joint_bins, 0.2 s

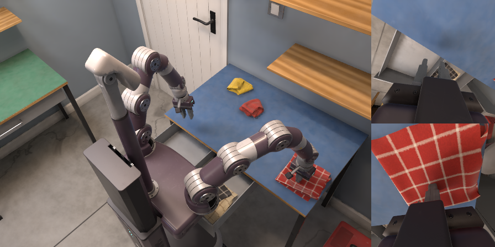R joints 24 53 8 85 2 31 -26, 493 -377 775, 5 0 -100, 0 -100 0, 0. L joints 9 16 10 129 19 23 -1, 366 205 894, 8 -12 -99, 42 -90 14, 30. Torso joints 640. Base. Camera -301 -607 2066, 40 51 -76, 71 -70 -9

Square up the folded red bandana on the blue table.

127 127 129 130 128 127 129 0 128 128 128 128 128 128 128 81 128 128 128 128
